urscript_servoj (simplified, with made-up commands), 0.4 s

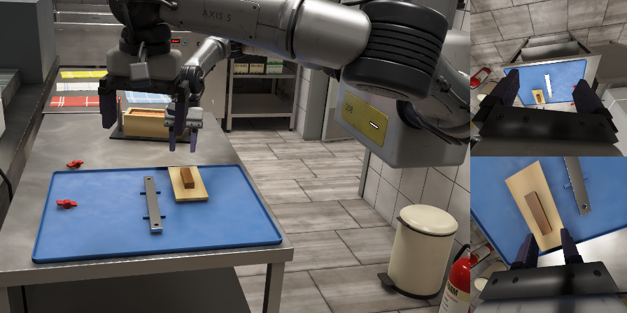R joints 89 55 -100 117 -90 62 -16, 470 -200 945, 7 31 -95, 97 -23 0, 41. L joints 119 39 -109 79 112 -93 110, 592 269 1179, 1 -2 -100, 95 -31 1, 94. Torso joints 319. Base. Camera 633 960 1415, -23 -89 -39, -97 23 6
right: servoj([1.5514, 0.9594, -1.7502, 2.0351, -1.5758, 1.0850, -0.2872])
right: rq_move(144)
left: servoj([2.0775, 0.6793, -1.9069, 1.3872, 1.9604, -1.6214, 1.9138])
left: rq_move(0)
set_torso([0.319])
set_base([0.000, 0.000, 0.0000])

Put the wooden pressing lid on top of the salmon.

right: servoj([1.5107, 0.8458, -1.7469, 2.0051, -1.5661, 1.0850, -0.4226])
left: servoj([2.0770, 0.6795, -1.9066, 1.3885, 1.9607, -1.6203, 1.9150])
set_base([0.000, 0.000, -0.0002])
